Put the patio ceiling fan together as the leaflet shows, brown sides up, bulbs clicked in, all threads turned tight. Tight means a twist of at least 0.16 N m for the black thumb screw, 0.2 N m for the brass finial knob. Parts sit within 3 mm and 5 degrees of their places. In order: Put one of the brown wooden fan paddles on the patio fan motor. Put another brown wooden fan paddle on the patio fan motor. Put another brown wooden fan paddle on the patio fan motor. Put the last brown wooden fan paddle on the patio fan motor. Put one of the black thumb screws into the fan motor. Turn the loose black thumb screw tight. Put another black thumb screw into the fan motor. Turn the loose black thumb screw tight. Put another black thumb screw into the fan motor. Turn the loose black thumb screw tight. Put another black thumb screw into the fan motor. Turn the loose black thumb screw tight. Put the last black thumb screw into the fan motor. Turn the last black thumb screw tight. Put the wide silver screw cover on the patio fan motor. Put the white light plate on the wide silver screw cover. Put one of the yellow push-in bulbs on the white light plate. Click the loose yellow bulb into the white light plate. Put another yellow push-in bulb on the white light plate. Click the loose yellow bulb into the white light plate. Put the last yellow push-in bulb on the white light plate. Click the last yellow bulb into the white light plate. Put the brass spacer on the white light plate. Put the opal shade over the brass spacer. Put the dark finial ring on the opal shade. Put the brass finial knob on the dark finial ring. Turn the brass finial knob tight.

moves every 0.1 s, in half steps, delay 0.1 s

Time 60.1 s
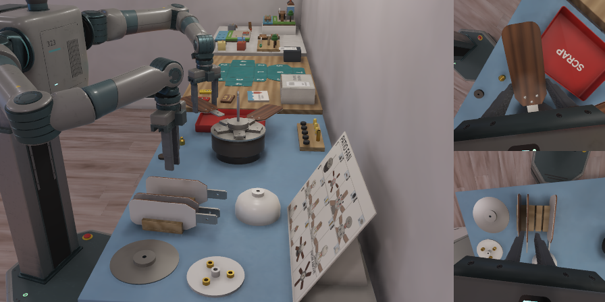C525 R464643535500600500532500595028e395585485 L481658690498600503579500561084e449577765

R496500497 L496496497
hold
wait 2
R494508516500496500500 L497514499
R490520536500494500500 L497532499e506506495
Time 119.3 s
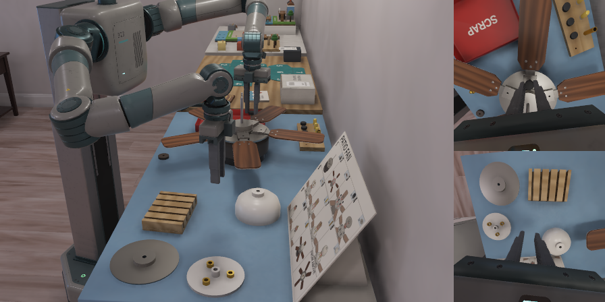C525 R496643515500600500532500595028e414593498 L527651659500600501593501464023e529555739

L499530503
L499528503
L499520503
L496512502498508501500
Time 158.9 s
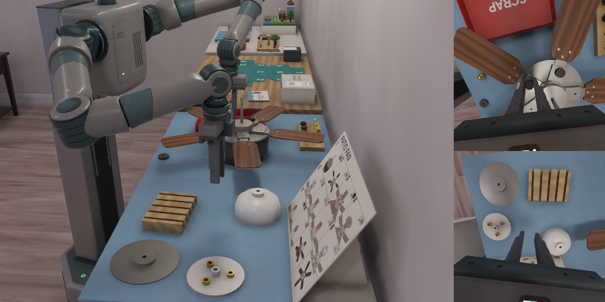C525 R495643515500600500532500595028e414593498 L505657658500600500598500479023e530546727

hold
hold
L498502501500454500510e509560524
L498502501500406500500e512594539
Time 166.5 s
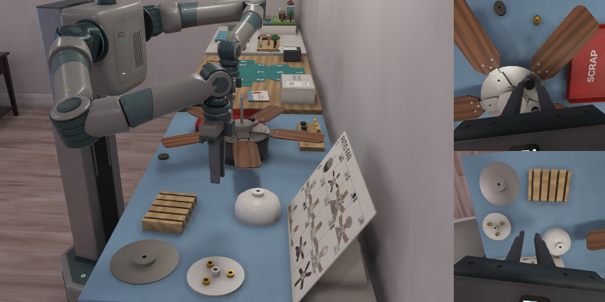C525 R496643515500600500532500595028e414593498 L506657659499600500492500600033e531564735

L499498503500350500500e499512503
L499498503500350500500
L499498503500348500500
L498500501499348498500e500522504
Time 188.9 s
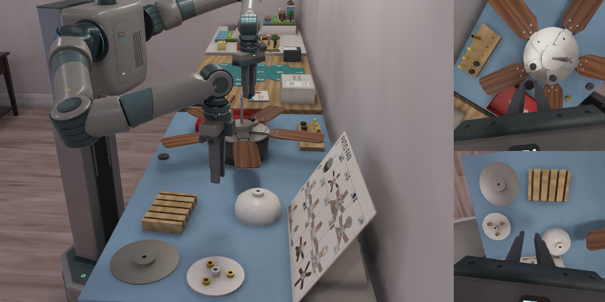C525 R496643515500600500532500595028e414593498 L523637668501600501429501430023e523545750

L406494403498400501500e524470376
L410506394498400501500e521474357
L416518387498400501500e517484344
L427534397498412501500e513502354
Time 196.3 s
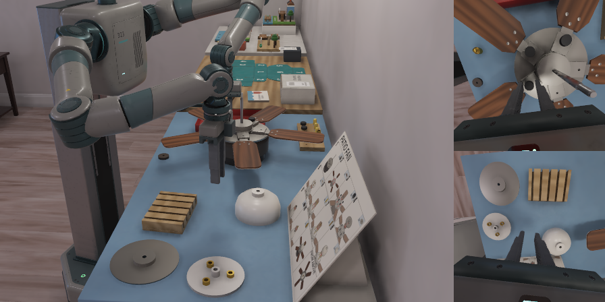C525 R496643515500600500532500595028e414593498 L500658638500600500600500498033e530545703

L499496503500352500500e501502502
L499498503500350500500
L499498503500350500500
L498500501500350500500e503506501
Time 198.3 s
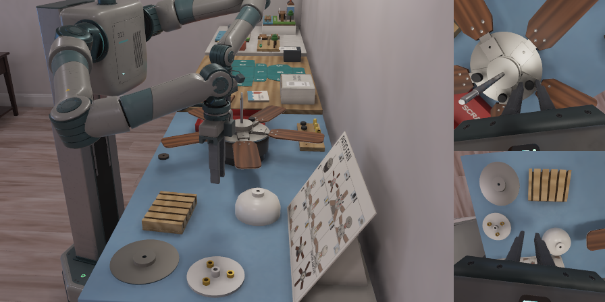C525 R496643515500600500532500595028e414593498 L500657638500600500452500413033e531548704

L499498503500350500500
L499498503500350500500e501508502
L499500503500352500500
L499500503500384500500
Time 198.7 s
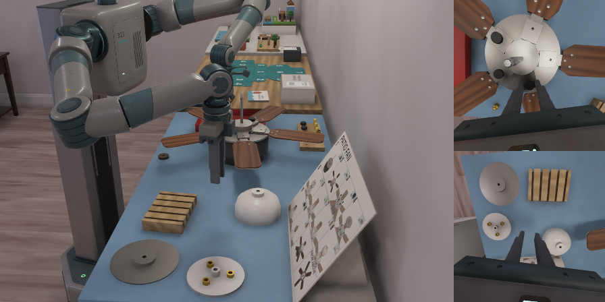C525 R496643515500600500532500595028e414593498 L500657638500600500533500406033e532549705

L499500503500432500467
L499498503500502500500e499498498
L499498503500570500500e497492495
L499498503500616500500
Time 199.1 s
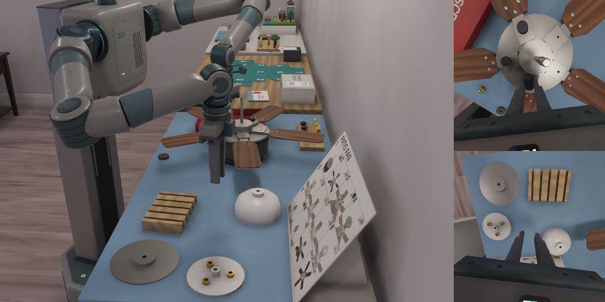C525 R496643515500600500532500595028e414593498 L500657638499600500561501421023e532550706

L499498503500640500500
L499498503500648500500e500496496
L497498504500650500500
L497498504500650500500e499494494
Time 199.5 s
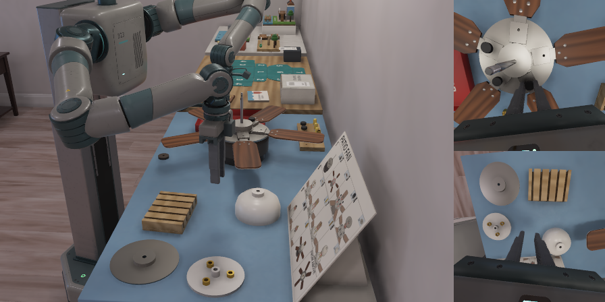C525 R496643515500600500532500595028e414594498 L500657638500600501489501401023e531549705

L497498504500650500500
L497498504500650500500e498492496
L498498505500652500500
L498498505500652500500e498494496
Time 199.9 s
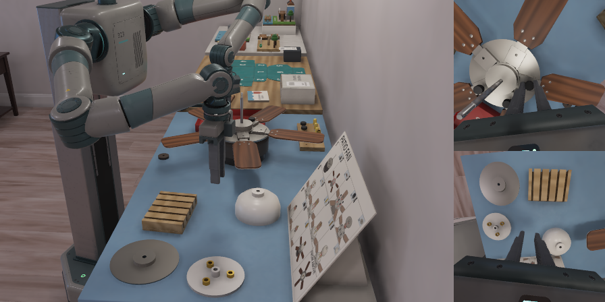C525 R496643515500600500532500595028e414593498 L500657638500600501418500442023e531548704

L500498504500652500500
L500498504500650500500e499494498
L500498504500650500500
L500498504500650500500e498492501
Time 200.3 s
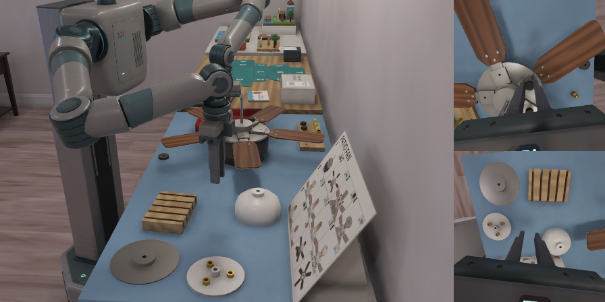C525 R495643515500600500532500595028e414593498 L499657637501600500403501524023e531547704

L500498504500650500500
L500498504500650500500e498496496
L500498504500652500500
L502498504500652500500e498494496
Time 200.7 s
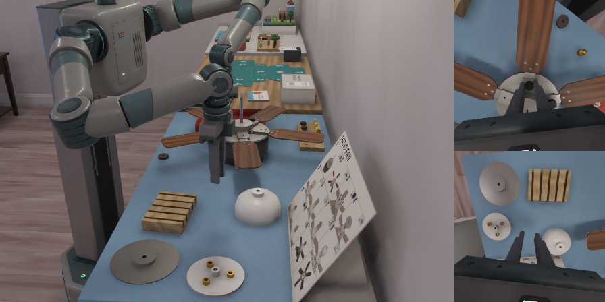C525 R496643515500600500532500595028e414593498 L499657638500600500454500589023e531546704

L502498504500650500500
L502498504500650500500
L502498504500650500500e498496496
L502498504499650498500
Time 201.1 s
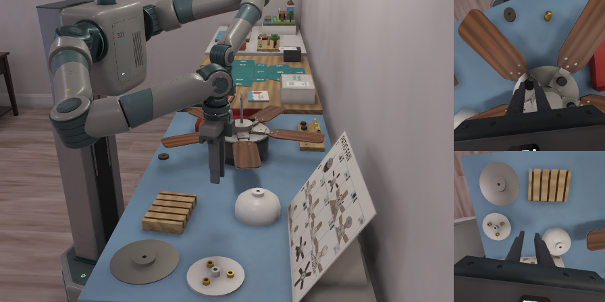C525 R495643515500600500532500595028e414593498 L499657638500600500536501593023e531546704

L501498502499650498500
L501498502499652498500e498496496
L501496502500652500500
L501496502500652500500e497494495
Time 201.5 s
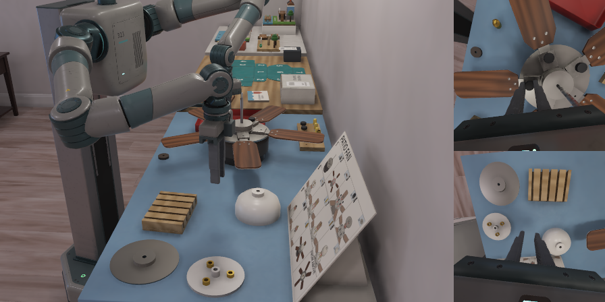C525 R496643515500600500532500595028e414593498 L499658638500600500594500534023e530545703

L501496502500628500500
L499496503500584500500
L499496503498542501500
hold
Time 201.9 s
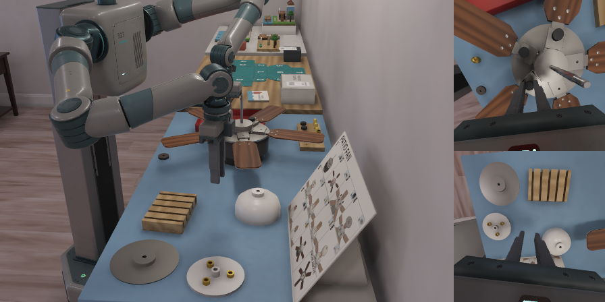C525 R496643515500600500532500595028e414593498 L500658638500600500595500470023e530544703

hold
hold
L499496503500500500500
L499496503500494500510
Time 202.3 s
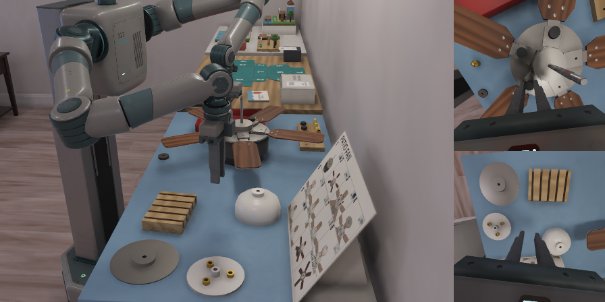C525 R496643515500600500532500595028e414593498 L500658638500600500594500466023e530545703

L499496503500458500500e499498498
L498498501500412500500
L498500501500376500500
L499500503500358500500e502508499
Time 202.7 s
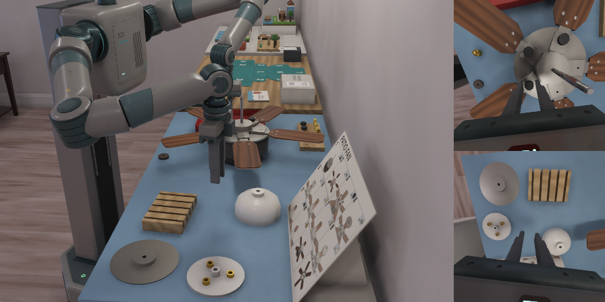C525 R496643515500600500532500595028e414593498 L500657638500600500600500494033e530544703

L499500503500352500500
L499498503500350500500e501502502
L497498504500348500500
L499498503500348500500e501504502
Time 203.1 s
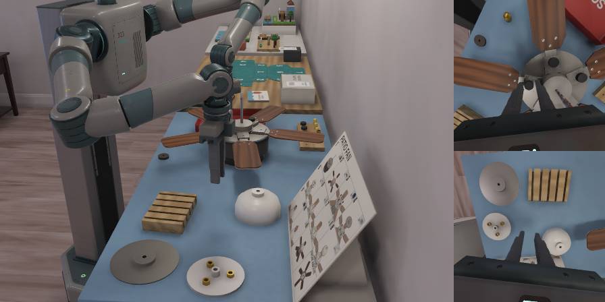C525 R496643515500600500532500595028e414593498 L500657638500600500572500570033e530545703

L499498503500348500500
L499500503500350500500e502508499
L498500501500350500500
L499498503499350498500e502508499
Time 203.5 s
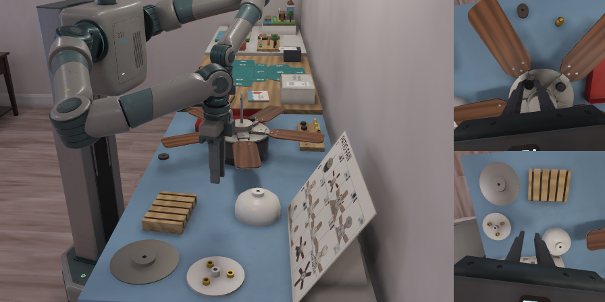C525 R496643515500600500532500595028e414593498 L500657638500600500495500600033e531546703

L499498503499350498500e502504504
L497498504500350500500
L499500503500348500500e502504504
L499498503500348500500
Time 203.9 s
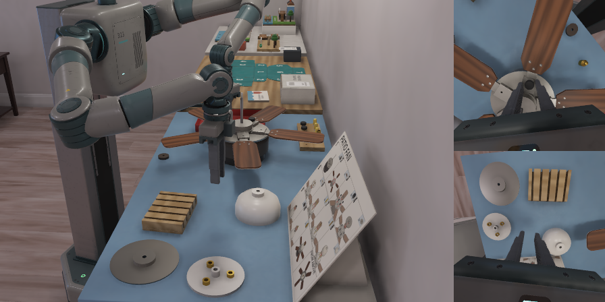C525 R495643515500600500532500595028e414593498 L500657638500600500421500562033e531546704

L499498503500348500500
L496498502500350500500e503508501
L496500502499350498500
L498500501499350498500e502504499
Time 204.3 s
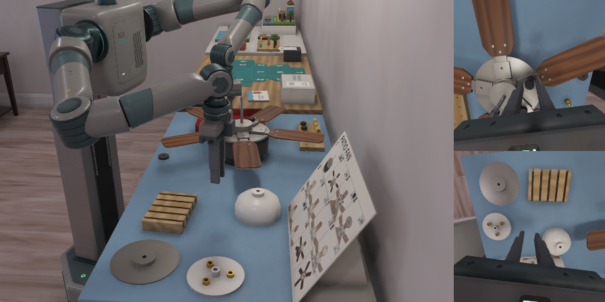C525 R496643515500600500532500595028e414593498 L500657638500600501402500481033e531547704

L499500503500350500500
L499498503500350500500e502506504
L499498503500348500500
L499498503500348500500e501506502
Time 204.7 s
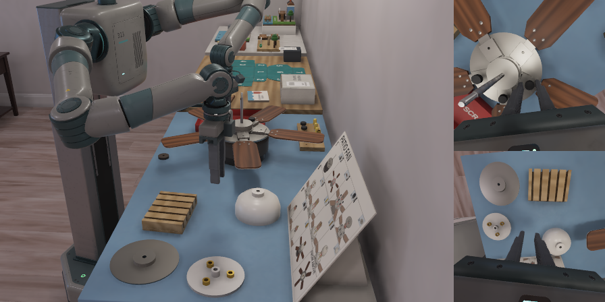C525 R496643515500600500532500595028e414593498 L500657638500600500449500414033e531548705

L499498503500348500500
L499498503500350500500e501506502
L499498503500350500500
L499498503500380500500
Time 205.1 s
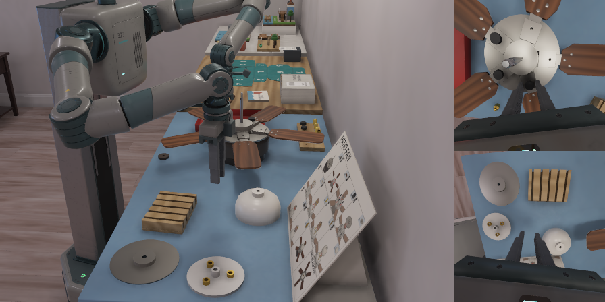C525 R496643515500600500532500595028e414593498 L500657638499600500532500405033e531549705

L499500503500424500467
L499500503500494500500e499502494
L498500501500564500500e498494492
L499498503500614500500
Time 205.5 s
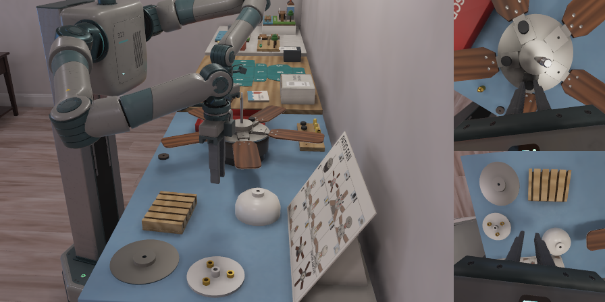C525 R496643515500600500532500595028e414593498 L500657638499600500563500422022e532550706

L499498503500638500500
L497498504500646500500e498494496
L497498504499650498500
L497498504500650500500e498494492
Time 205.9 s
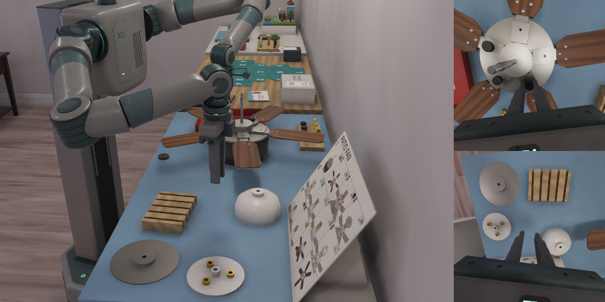C525 R496643515500600500532500595028e414593498 L500657638500600500492500400021e531549705

L497498504500652500500
L497498504500652500500e499492498
L498498505500652500500
L498498505500650500500e498496496
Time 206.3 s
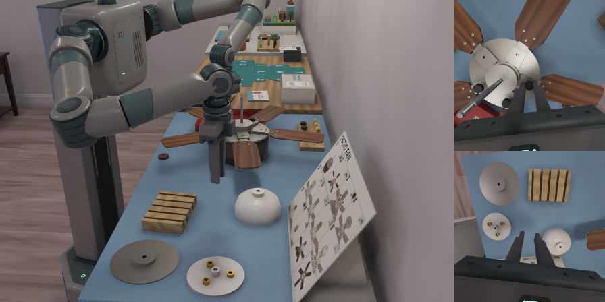C525 R496643515500600500532500595028e414593498 L500657637500600500420500441021e531548704

L498498505500650500500
L500498504500650500500e498494496
L500498504500650500500
L500498504500650500500
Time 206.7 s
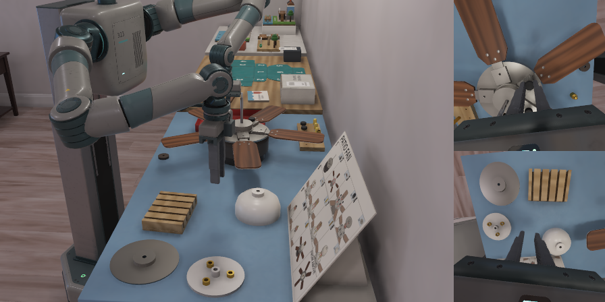C525 R495643515500600500532500595028e414593498 L499657637500600500402500521021e531547704

L500498504502652499500e499494498
L500498504502652499500
L500498504500652500500e497492495
L502498504500650500500
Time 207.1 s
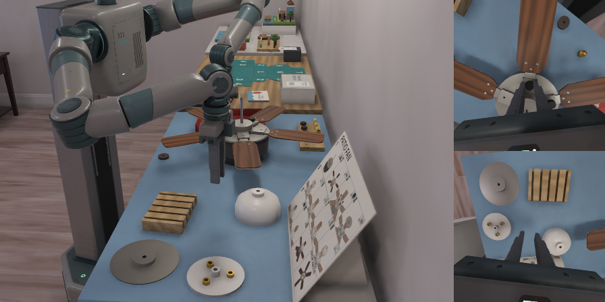C525 R496643515500600500532500595028e414594498 L499657638500600500452500588021e531546704

L502498504499650498500
L502498504499650498500e498496496
L502498504499650498500
L502498504499650498500e497492495
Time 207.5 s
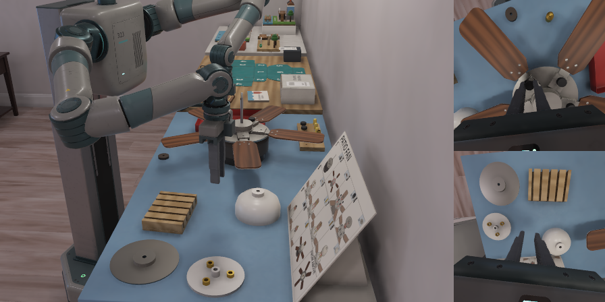C525 R495643515500600500532500595028e414593498 L499657638499600500534500594021e531546704

L501498502499650498500
L501498502499652498500
L501498502500652500500e499496498
L501498502500652500500
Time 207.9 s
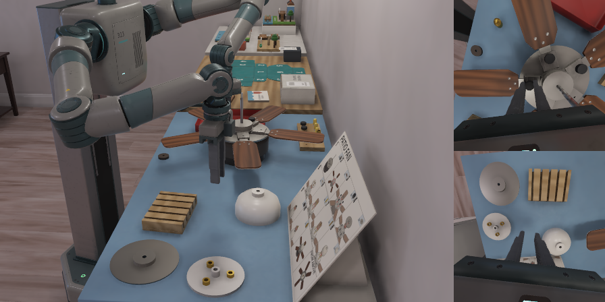C525 R496643515500600500532500595028e414593498 L499657638500600500593500537021e530545703

L501498502500632500500
L499498503498590501500e499498498
hold
hold
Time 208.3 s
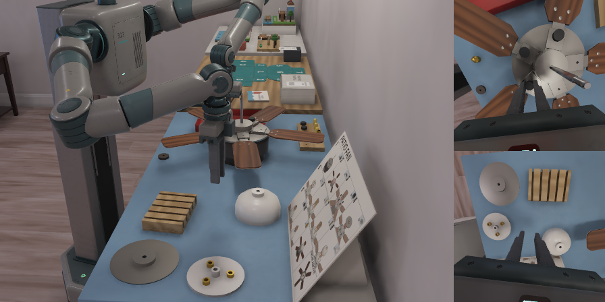C525 R496643515500600500532500595028e414593498 L500657638500600500596500470021e530544703

hold
hold
L498498501500452500512
L498498501500406500500
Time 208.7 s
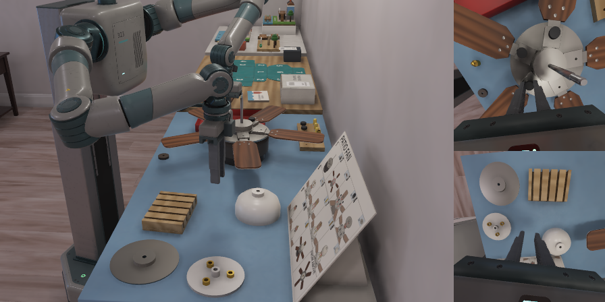C525 R496643515500600500532500595028e414593498 L500657638499600500595500468022e530544703

L499498503500368500500e501506502
L499498503500356500500
L499498503500352500500
L499498503500350500500e502504504
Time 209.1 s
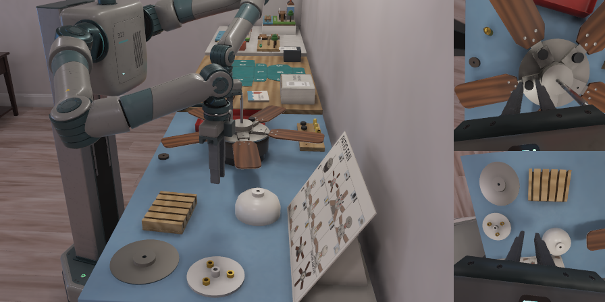C525 R496643515500600500532500595028e414593498 L500657638500600500593500536033e530544703

L499498503500350500500
L499498503500350500500e500500500
L498498501500350500500
L499498503500348500500
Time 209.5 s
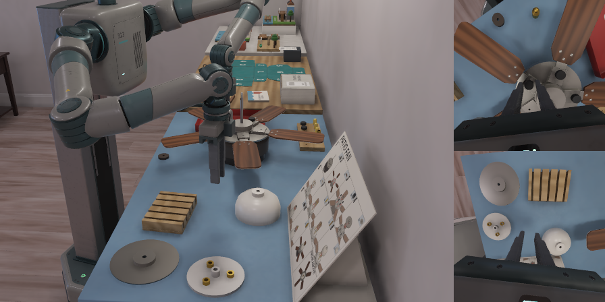C525 R496643515500600500532500595028e414593498 L500657638500600500534500594033e530545703

L499498503500348500500e503508501
L499500503500348500500
L499500503500350500500e503506501
L499500503500350500500
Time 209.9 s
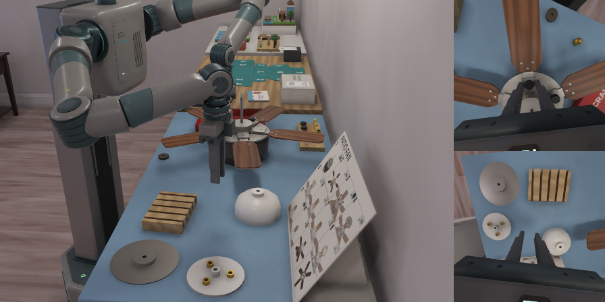C525 R496643515500600500532500595028e414593498 L500657638500600500451500587033e531546704

L499498503500350500500e501506502
L499498503500350500500
L497498504499350498500
L496498502499350498500e503506501
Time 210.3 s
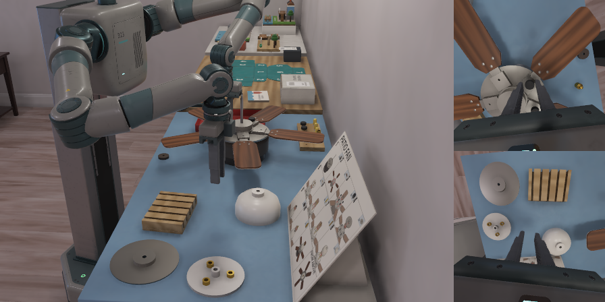C525 R496643515500600500532500595028e414593498 L500657638500600500402500521033e531547704

L496500502500348500500
L498498501500348500500e501506497
L499500503500348500500
L499498503500350500500e501504502
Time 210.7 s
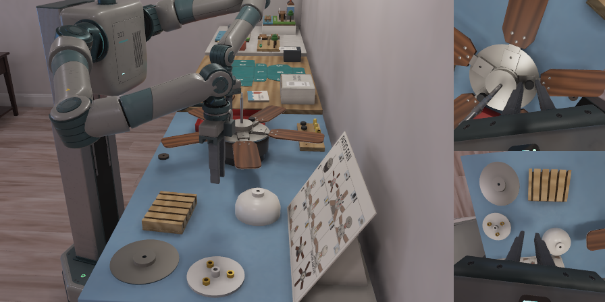C525 R496643515500600500532500595028e414593498 L500657638500600501420500440033e531548704

L499498503500350500500
L499498503500350500500e501504502
L499498503500350500500
L499500503500350500500
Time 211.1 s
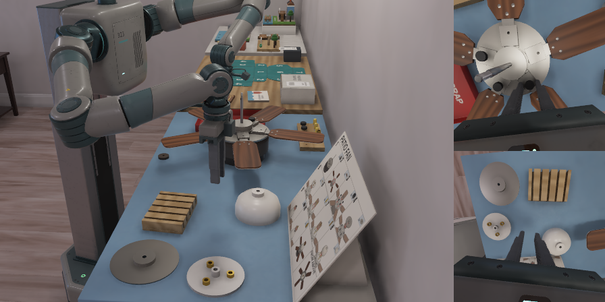C525 R496643515500600500532500595028e414593498 L500657638499600500492500400033e531549705

L499500503500350500500e501508502
L499500503500382500500
L499498503500430500467
L499498503500502500500
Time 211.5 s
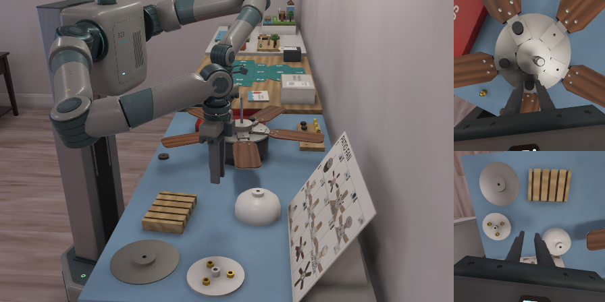C525 R496643515500600500532500595028e414593498 L500657638499600500563500422033e532550706

L499498503500570500500
L499498503500618500500e498498492
L499498503500640500500
L499498503499648498500e497490493
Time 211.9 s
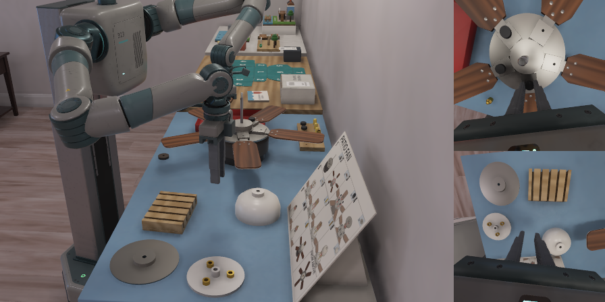C525 R496643515500600500532500595028e414593498 L500657638499600500531500405023e532550706

L497498504499650498500
L497498504500650500500
L497498504500650500500e500496496
L497498504500650500500
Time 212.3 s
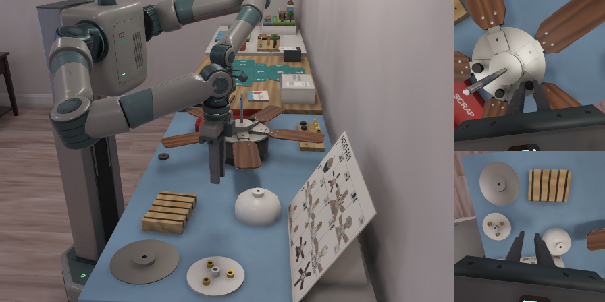C525 R496643515500600500532500595028e414594498 L500657638500600501450500413023e531548705

L498498505500652500500e498492496
L498498505500652500500
L500498504500652500500e498492501
L500498504500650500500
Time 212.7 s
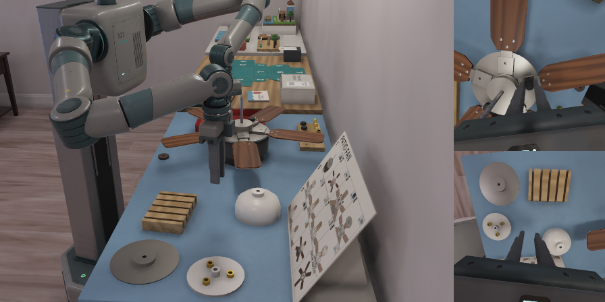C525 R495643515500600500532500595028e414593498 L500657637501600500402501481023e531547704

L500498504500650500500e499494498
L500498504500650500500
L500498504500650500500
L500498504500650500500e498498496
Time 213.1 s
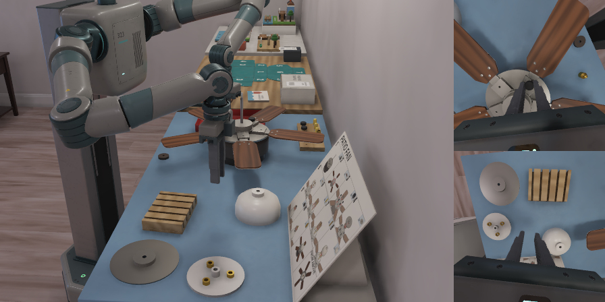C525 R495643515500600500532500595028e414593498 L499658638501600500421501561023e531546704

L500496504500652500500
L502496504502652499500e498492496
L502496504502652499500
L502496504502650499500e497494495
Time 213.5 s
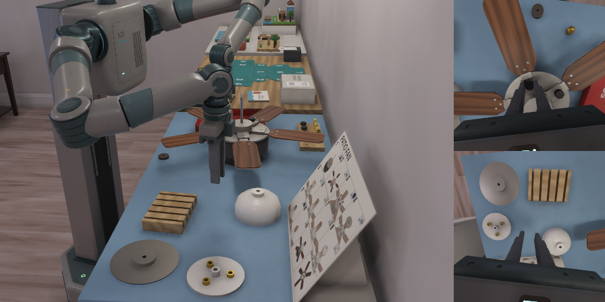C525 R496643515500600500532500595028e414593498 L499658638500600499494501600023e531546704

L502496504502650499500
L502496504502650499500e497490495
L501496502499650498500
L501496502499650498500e497492493
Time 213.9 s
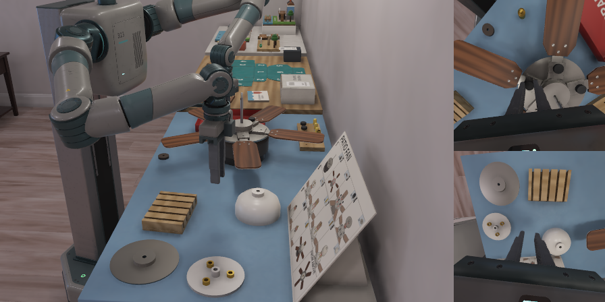C525 R496643515500600500532500595028e414593498 L499658638499600500571501570023e530545704

L501496502499650498500
L501496502499652498500
L501496502499630498500e498494496
L499496503499586498500
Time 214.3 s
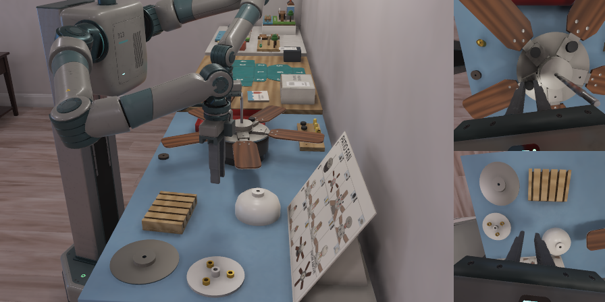C525 R496643515500600500532500595028e414593498 L500658638499600500600501494023e530545703

hold
hold
hold
hold
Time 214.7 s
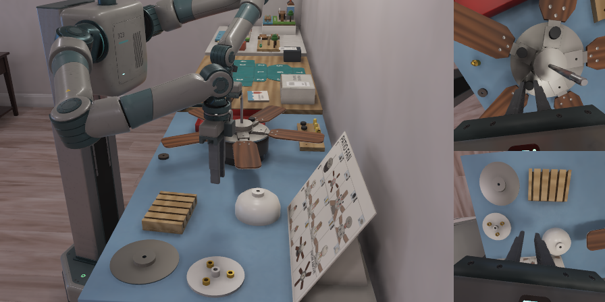C525 R496643515500600500532500595028e414594498 L500658638499600500594501467023e530544703

L499496503500454500510
L499496503500408500500
L499496503500370500500e501502502
L499500503500358500500
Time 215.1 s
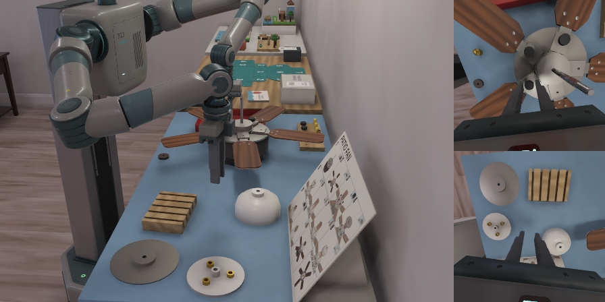C525 R495643515500600500532500595028e414593498 L500657638499600500600501496033e530544703

L498500501500354500500
L498500501500352500500e502508499
L499498503500352500500
L499498503500352500500
